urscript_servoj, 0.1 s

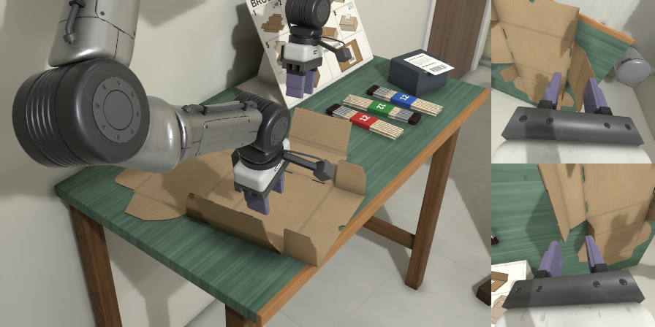R joints -7 56 -81 125 7 -56 80, 32 -193 166, -7 24 -97, -1 97 24, 40. L joints -28 51 -81 120 -27 -54 97, -94 171 167, 6 -25 -97, -2 97 -25, 40. Torso joints 657. Base. Camera -476 836 770, 44 -69 -58, -85 -53 -1
servoj([-0.1205, 0.9697, -1.4116, 2.1802, 0.1252, -0.9731, 1.4017]) # right
rq_move(146) # right
servoj([-0.4867, 0.8844, -1.4160, 2.0907, -0.4799, -0.9454, 1.6847]) # left
rq_move(147) # left
set_torso([0.657])
set_base([0.000, 0.000, 0.0000])

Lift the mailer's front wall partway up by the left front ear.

servoj([0.0814, 0.7812, -1.4013, 2.0673, 0.5236, -1.2928, 1.2843]) # right
rq_move(184) # right
servoj([-0.6339, 0.6917, -1.4063, 1.9048, -0.8358, -1.1300, 1.7945]) # left
rq_move(185) # left
set_base([0.000, 0.000, -0.0001])
